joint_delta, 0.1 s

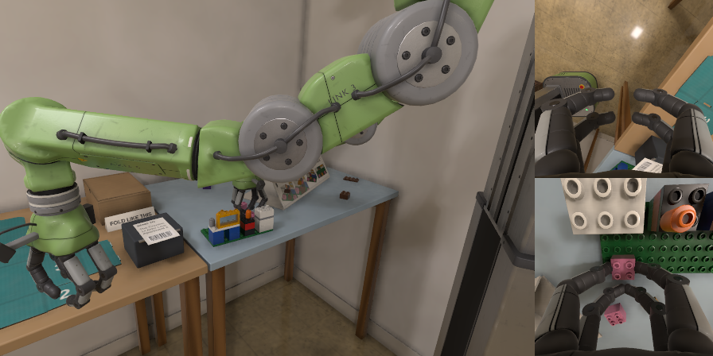R joints -1 13 8 64 147 104 94, 512 -192 25, -1 -2 -100, 58 81 -2, 25, tips 19 -21 146, 18 20 145, -18 6 146, -18 -4 146. L joints 20 15 28 51 141 117 -61, 542 366 122, -1 0 -100, 100 -4 -1, 23, tips 19 19 130, 18 -20 130, -18 -19 131, -18 19 131. Torso joints 839. Base. Camera 126 629 467, 35 -88 -34, -92 -38 3

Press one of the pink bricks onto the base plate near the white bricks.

R499492504510496503501487t500499500i500499500m500501500r500499500 L501496503504499503498499t500500500i500500500m500500500r500500499 B500500500
